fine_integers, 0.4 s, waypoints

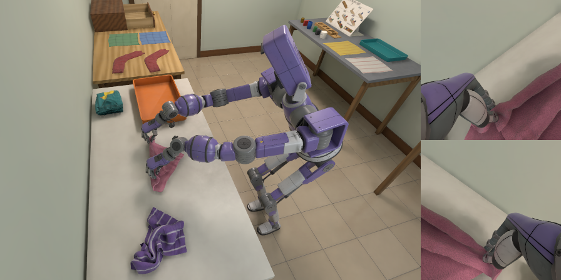R 763 -231 37, 14 1 -99, 99 0 14, 1, tips 16 34 124, 22 49 125, 4 49 126, -13 47 122. L 763 -6 37, 14 0 -99, -99 -1 -14, 1, tips 15 -35 125, 21 -50 126, 6 -53 126, -12 -47 121. Base. Camera 758 773 1034, -23 -66 -71, -96 28 5
76251,-23126,3733,21458,21557,1602,50,1562,3363,12448,2168,4925,12535,427,4900,12621,-1294,4698,12200,76328,-565,3701,-21551,21408,-1433,137,1468,-3514,12487,2083,-5046,12565,636,-5256,12610,-1246,-4663,12123,0,0,0

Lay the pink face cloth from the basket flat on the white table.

76238,-23127,3705,21467,21560,1581,1307,1492,2508,12351,2124,6680,12634,422,6718,12614,-1396,7066,12307,76331,-564,3711,-21544,21413,-1433,1297,1540,-2656,12388,2086,-6750,12665,512,-6862,12621,-1307,-7171,12243,-12,1,0
